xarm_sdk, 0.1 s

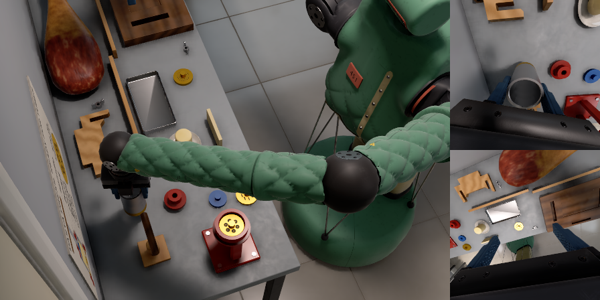R 596 -496 345, 0 0 -100, -34 -94 0, 110. L 852 -89 107, 0 0 -100, -84 54 0, 58. Camera 1048 578 1439, -30 -41 -86, -82 57 1
right.set_servo_cartesian([595.6, -496.0, 345.1, -179.9, 0.1, -19.8])
right.set_gripper_position(850)
left.set_servo_cartesian([852.4, -89.0, 107.4, 179.8, 0.0, -122.6])
left.set_gripper_position(448)

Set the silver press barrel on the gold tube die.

right.set_servo_cartesian([594.4, -496.4, 345.4, -179.9, 0.1, -19.8])
left.set_servo_cartesian([844.6, -77.8, 168.9, 179.7, 0.0, -120.6])
left.set_gripper_position(371)
